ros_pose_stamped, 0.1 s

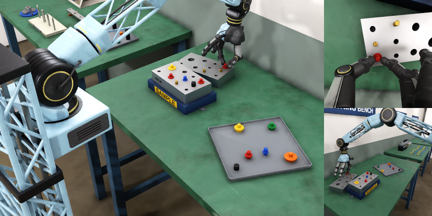R 892 65 73, -13 9 -99, 1 100 9, 12, tips 0 -19 176, 30 107 170, 0 16 178, -30 104 171. Camera -397 -1076 1040, 51 64 -57, 75 -66 -6
pose: {position: {x: 0.8920, y: 0.0652, z: 0.0727}, orientation: {x: 0.000, y: -0.997, z: -0.044, w: 0.064}}
gripper: {position: 0.0120}
thumb: {thumb_x: 0.0000, thumb_y: -0.0193, thumb_z: 0.1757}
index: {index_x: 0.0303, index_y: 0.1069, index_z: 0.1704}
middle: {middle_x: 0.0000, middle_y: 0.0160, middle_z: 0.1783}
ring: {ring_x: -0.0303, ring_y: 0.1045, ring_z: 0.1709}

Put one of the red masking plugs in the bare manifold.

pose: {position: {x: 0.8921, y: 0.0663, z: 0.0754}, orientation: {x: -0.001, y: -0.997, z: -0.041, w: 0.060}}
gripper: {position: 0.0284}
thumb: {thumb_x: 0.0000, thumb_y: -0.0289, thumb_z: 0.1757}
index: {index_x: 0.0303, index_y: 0.1179, index_z: 0.1629}
middle: {middle_x: 0.0000, middle_y: 0.0262, middle_z: 0.1782}
ring: {ring_x: -0.0303, ring_y: 0.1155, ring_z: 0.1639}
